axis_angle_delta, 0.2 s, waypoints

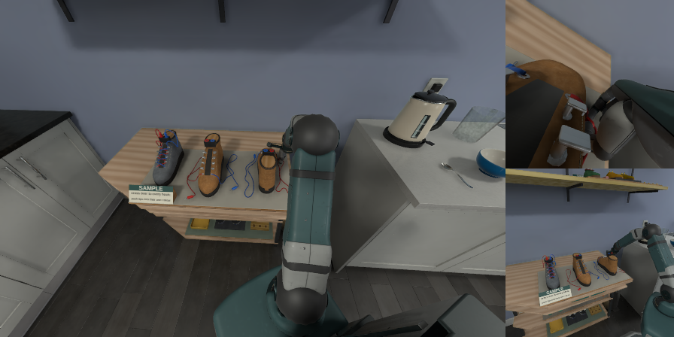R 598 -304 9, 3 15 -99, 73 -68 -8, 0, tips 17 34 106, 19 54 108, 6 44 64. Base. Head -25 44. Camera 14 137 635, 66 -31 -69, -43 -90 0

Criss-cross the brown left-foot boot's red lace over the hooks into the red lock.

position: 0.1 -0.3 -0.1; rotation: 0.14 -0.40 -0.90 1.7; gripper: 0.0; thumb: 0.1 0.4 -0.3; index: 0.3 -1.2 -0.6; middle: 0.0 0.1 -0.1
base: 0.0 0.0 0.0
head: 0.1 0.0
